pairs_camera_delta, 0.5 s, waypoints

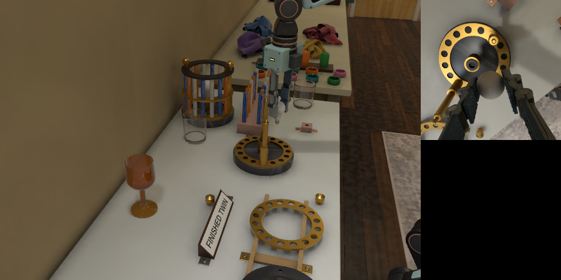R 194 -94 1147, 0 86 51, 71 -36 60, 37. Base. Camera 669, 0 -86 -51

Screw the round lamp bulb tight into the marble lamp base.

position x=-35 y=+29 z=-2 rotation rx=-0.1 ry=-12.6 rz=-7.3 grip=-1
